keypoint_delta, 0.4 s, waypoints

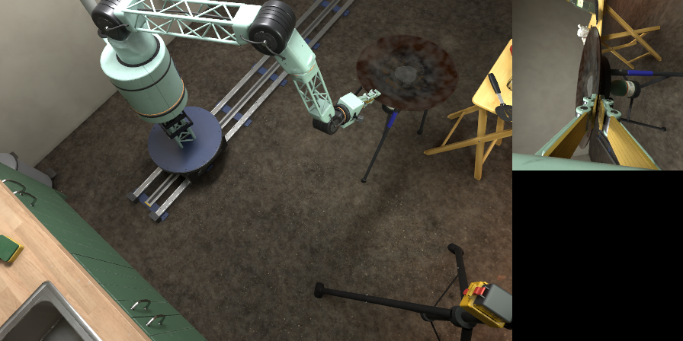R 428 1236 904, 74 32 60, -24 95 -21, 4. Base. Camera 1981, -9 91 40, 100 10 0

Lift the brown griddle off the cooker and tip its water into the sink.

R467500473501497500504488503 B500500500
